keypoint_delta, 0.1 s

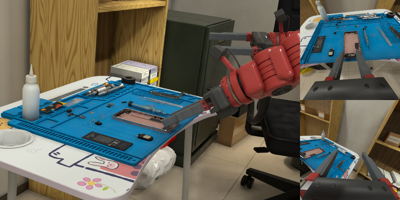R 188 179 1066, -100 7 4, 2 -21 98, 80. L 80 307 822, -72 60 34, 42 0 91, 37. Camera 337, 3 31 95, 100 -10 0

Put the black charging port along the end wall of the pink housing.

R500500500 L500502500497500494503500505
